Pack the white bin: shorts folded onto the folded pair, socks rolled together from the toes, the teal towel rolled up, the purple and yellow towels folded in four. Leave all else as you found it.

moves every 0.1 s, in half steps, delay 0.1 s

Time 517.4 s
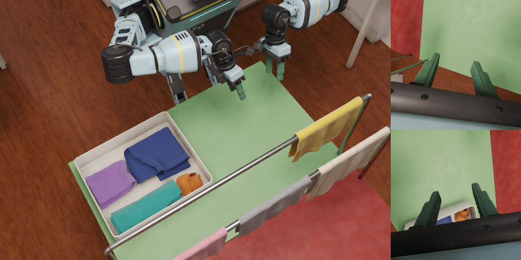C560 R524815463534591475547461421053e430761455 L554815480506591458453539579054e609790547

R547432473477500488500e522466519 L546432475478500486500
R545432472477500488500 L545432472478498486500
R544432471477502488500 L544434470480498487500e503468517
R543432469477502488500 L545432468480498487500e503470517
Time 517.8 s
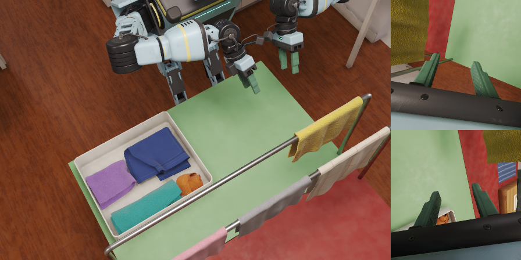C560 R534800457542582460542444429053e435755458 L564800474515581444458557571054e611784551

R542432466477500488500 L543432469480498487500
R540432465478500490500 L539434467480498487500
R538432464478502490500 L536434464480500487500
R529446469483502490500 L527444470483500488500
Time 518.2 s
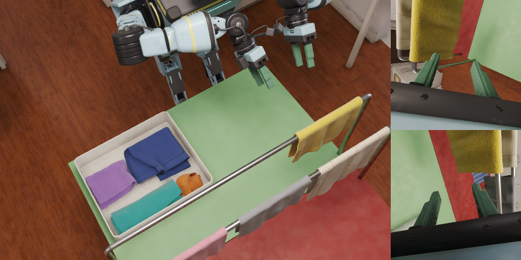C560 R543785449548570447536429439053e440750462 L573785467523570432464571561054e611778554

R519462478488500492500 L518460480488498492500
R508480488 L509480489
hold
R502500501498500499500
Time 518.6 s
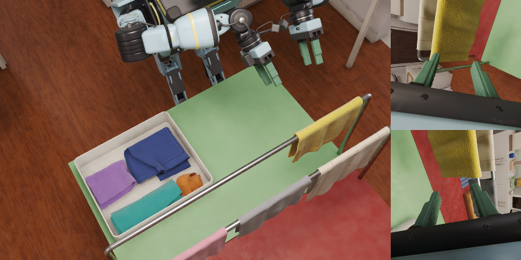C560 R547778445551564442533424444053e443748463 L577778463527564428467576555054e610776553

hold
R500500500
Re500494504 L501500498
R507502490502500501500 L509502491503500499500
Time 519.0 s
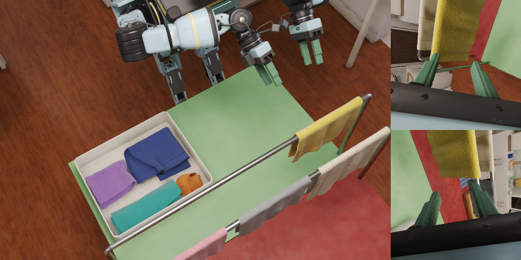C560 R547778445551563442533423445053e443748463 L577778463527564428467576555054e610776554

R517504481503500503500 L517504481504500500500
R527508470506502505500 L527508468505500502500
R533508460506502505500 L535510461507500503500
R537508457506500505500 L537510457507498503500
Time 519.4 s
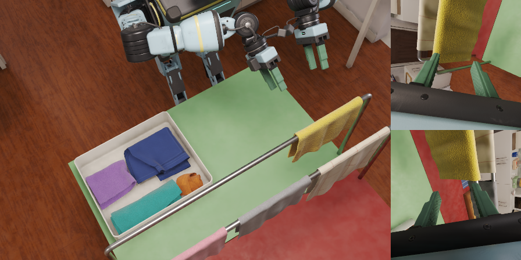C560 R551779440549567444534426442053e446749463 L582779458526567430466574558054e609776552

R537506457506500505500 L537510457507498503500
R536506459506502505500e547514508 L536510459508498501500
R536506459506502505500e550514511 L538510460508498501500
R537506457506502505500e554520511 L536508459507500503500
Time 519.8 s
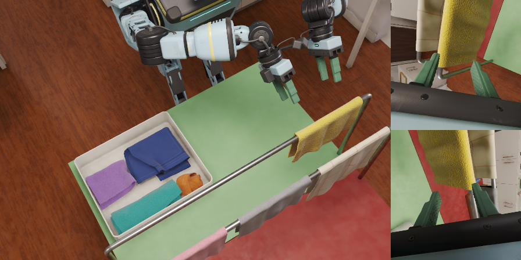C560 R559781431545572447537431438053e457753464 L590781449525572435463569562054e606777547

R534504458506500505500e556522512 L536506459507500503500
R528504467505500504500e548518515 L530506467507498503500
R520506476504502502500 L521506477
R509502489 L509502489
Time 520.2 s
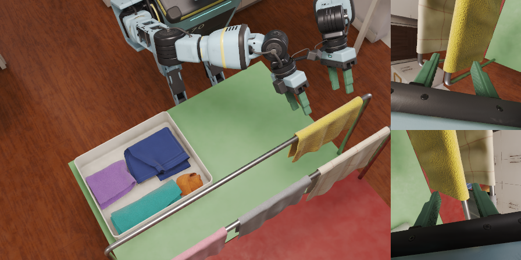C560 R566782422541576450539436434053e469757467 L597782441523576439461564566054e601776541

hold
hold
R500500500 L500500500
hold
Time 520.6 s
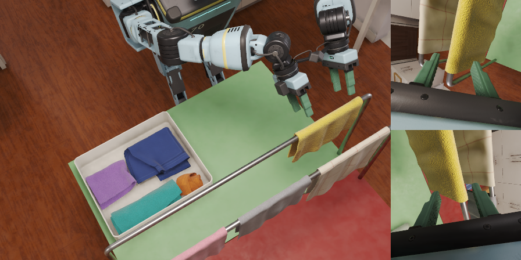C560 R567782422541576450539436434053e471759468 L598782440524576439461565566054e600776540

R504506495 L502506495502500501500
R505510489500500500495 L505510489502500501495
R507518484 L507518484
R510522478500498500493 L511522481500500500495
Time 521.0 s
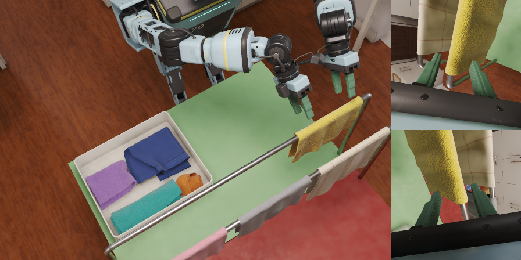C560 R568784420541576450539436434048e472759468 L598784438523576440461564566049e599777539

R512524479 L513524480
R513524480500500500495 L512524479500498500495
R513526482 L511528481
R511524481498500499497 L510526483501500498497
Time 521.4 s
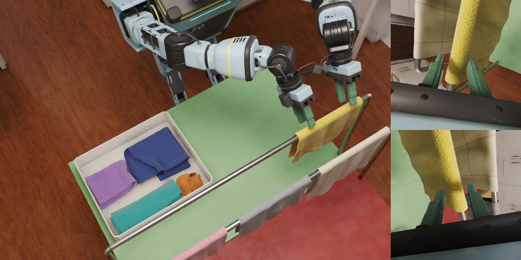C560 R570790415541577451539436434039e476764468 L601789433524577440460564566039e598779536

R509520484 L510520487
R505514489 L507514490
L502508495
hold
